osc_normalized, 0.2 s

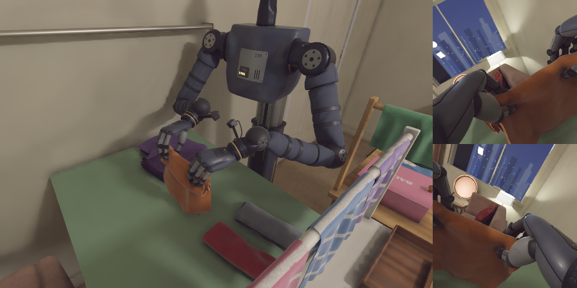R 523 -37 998, 50 16 -85, 87 -14 48, 12, tips 16 35 124, 21 62 126, 4 62 125, -13 58 122, -27 58 109. L 545 102 998, 37 -37 -85, -84 25 -48, 9, tips 17 -32 125, 22 -56 127, 4 -54 128, -13 -48 122, -27 -49 109. Base. Camera 909 485 1441, -66 -54 -53, -65 76 3

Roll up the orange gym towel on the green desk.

[0.149, -0.022, -0.014, -0.016, -0.115, 0.001, 1.00, 0.000, 0.000, 0.000, 0.000, 0.000, 0.000, 0.000, 0.000, 0.000, 0.000, 0.000, 0.000, 0.000, -0.006, 0.000, 0.154, -0.022, -0.012, -0.026, -0.107, -0.028, 1.00, 0.000, 0.000, 0.000, 0.000, 0.000, 0.000, 0.000, 0.000, 0.000, 0.000, 0.000, 0.000, 0.000, 0.000, 0.000, 0.000, 0.000, 0.000]
